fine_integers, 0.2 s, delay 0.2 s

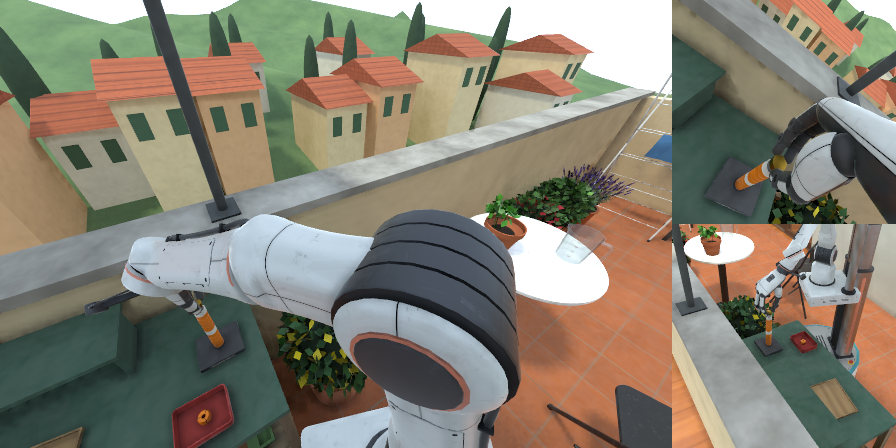R 467 422 1005, -1 0 -100, 95 30 -1, 19, tips 22 48 176, 34 88 178, 9 87 177, -15 61 80, -31 59 72. Base. Camera 25 141 1565, 77 -16 -62, -20 -98 0
46685,42178,100464,-18545,-25302,77,1886,2152,4773,17564,3389,8849,17800,927,8728,17724,-1465,6102,7962,-3130,5938,7220,0,0,0

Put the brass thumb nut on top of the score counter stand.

46503,42433,100272,-26021,-17706,198,398,2408,5597,17355,3231,8029,17567,902,8210,17519,-1419,6074,7929,-3064,5936,7208,-5,-5,1
